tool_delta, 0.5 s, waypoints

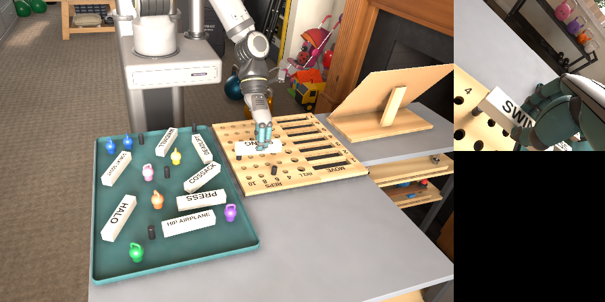R 99 439 631, 1 100 0, 16 0 -99, 20, tips 12 22 104, 18 54 106, 4 55 105. Base. Camera 548, 3 60 80, 100 -5 0

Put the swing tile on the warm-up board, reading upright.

R626326508500500489485t502512497i499491497m500497499 B500500500
